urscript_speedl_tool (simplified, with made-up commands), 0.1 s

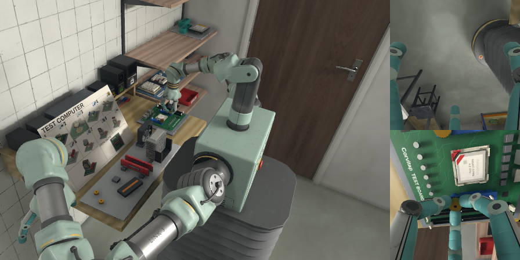R -17 962 1418, 0 100 0, -47 0 88, 14, tips 0 -14 145, 13 8 145, -13 8 145. L -255 704 473, 0 100 0, 9 0 100, 142, tips 0 82 147, 71 -41 147, -71 -41 147. Base. Camera 1011, 7 60 79, 99 -12 0

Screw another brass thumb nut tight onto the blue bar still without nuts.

right: speedl(in_tool([-0.004, 0.002, -0.006, 0.00, 0.00, 2.03]), a=5)
right: rq_move(254)
right: set_thumb([0.000, 0.000, 0.000])
right: set_index([0.000, 0.000, 0.000])
right: set_middle([0.000, 0.000, 0.000])
left: speedl(in_tool([0.000, 0.000, 0.000, 0.00, 0.00, 0.00]), a=5)
left: rq_move(0)
left: set_thumb([0.000, 0.000, 0.000])
left: set_index([0.000, 0.000, 0.000])
left: set_middle([0.000, 0.000, 0.000])
set_base([0.000, 0.000, 0.00])
